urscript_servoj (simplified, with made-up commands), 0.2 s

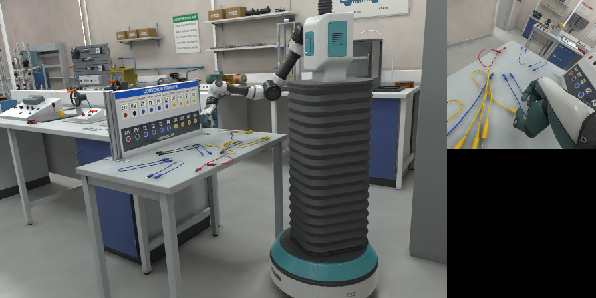R joints 22 20 81 56 -79 -40, 514 -254 874, -7 22 -97, 75 65 9, 8, tips 18 30 107, 18 64 108, 6 44 75, -10 40 66, -21 39 60. Torso joints 432. Base. Camera 910 1664 1256, -22 -94 -25, -97 24 -6
servoj([0.3771, 0.3554, 1.4189, 0.9787, -1.3825, -0.6935])
rq_move(233)
set_thumb([0.018, 0.030, 0.107])
set_index([0.018, 0.064, 0.108])
set_middle([0.006, 0.044, 0.075])
set_ring([-0.010, 0.040, 0.066])
set_little([-0.021, 0.039, 0.060])
set_torso([0.432])
set_base([0.000, 0.000, 0.0000])

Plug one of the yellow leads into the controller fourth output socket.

servoj([0.3650, 0.4348, 1.3593, 1.1507, -1.3599, -0.5989])
set_middle([0.006, 0.043, 0.075])
set_ring([-0.010, 0.040, 0.067])
set_little([-0.021, 0.039, 0.059])
